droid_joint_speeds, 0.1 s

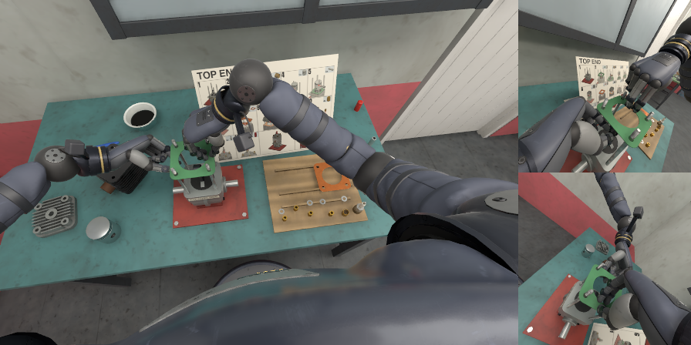R joints 33 17 -42 112 54 -87 -20, 430 16 240, 1 1 -100, 19 98 1, 3, tips 14 38 123, 22 54 124, 6 58 124, -10 42 56, -22 41 51. L joints 41 55 -67 97 127 -39 -13, 445 106 205, -45 -70 -56, -84 54 0, 0, tips 15 -37 124, 16 -56 125, 6 -44 74, -10 -40 66, -21 -39 60. Torso joints 770. Base. Head -16 63. Camera 111 -17 733, 43 -12 -89, -27 -96 0

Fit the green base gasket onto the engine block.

[-0.09, 0.05, 0.03, -0.02, 0.01, 0.14, -0.10, 1.00, 0.000, 0.000, 0.000, 0.000, 0.000, 0.000, 0.000, 0.000, 0.000, 0.000, 0.000, 0.000, 0.000, 0.000, 0.000, 0.00, 0.00, 0.00, 0.00, 0.00, 0.00, 0.01, 1.00, 0.000, 0.000, 0.000, 0.000, 0.000, 0.000, 0.000, 0.000, 0.000, 0.000, 0.000, 0.000, 0.000, 0.000, 0.000, 0.000, 0.000, 0.000, 0.00, 0.00, 0.00]
